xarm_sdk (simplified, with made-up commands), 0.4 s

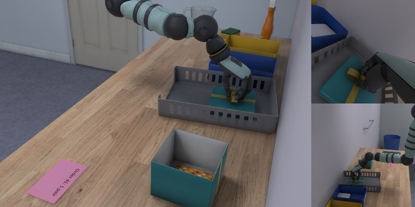R 274 379 49, 0 -1 -100, 33 94 0, 11, tips 15 32 125, 21 58 125, 5 57 125, -12 57 122, -29 53 109. Base. Camera 1111 15 525, -85 11 -51, 12 99 2
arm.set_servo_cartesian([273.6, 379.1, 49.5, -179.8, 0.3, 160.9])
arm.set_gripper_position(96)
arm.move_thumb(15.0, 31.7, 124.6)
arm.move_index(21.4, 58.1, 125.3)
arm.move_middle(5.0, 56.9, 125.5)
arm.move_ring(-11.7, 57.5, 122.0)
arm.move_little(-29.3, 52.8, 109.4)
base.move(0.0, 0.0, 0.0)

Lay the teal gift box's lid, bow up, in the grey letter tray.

arm.set_servo_cartesian([273.4, 378.7, 48.6, -179.7, 0.3, 160.8])
arm.set_gripper_position(116)
arm.move_thumb(15.0, 30.5, 124.6)
arm.move_index(21.4, 59.3, 125.4)
arm.move_middle(5.0, 58.1, 125.5)
arm.move_ring(-11.7, 58.4, 122.0)
arm.move_little(-29.9, 53.5, 109.5)
base.move(0.0, 0.1, 0.0)
